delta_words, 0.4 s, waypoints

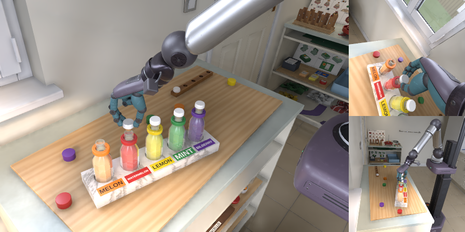R -85 442 554, 0 100 0, -97 0 26, 23, tips 15 27 124, 24 65 126, 6 65 125, -10 42 56, -22 42 51. Base. Camera 1491, 4 60 80, 100 -7 0

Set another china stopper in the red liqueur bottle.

R down 6 away 1 tipaway 0 close 14t502520495i498487496m500491497r500499501l501499500 B500500500
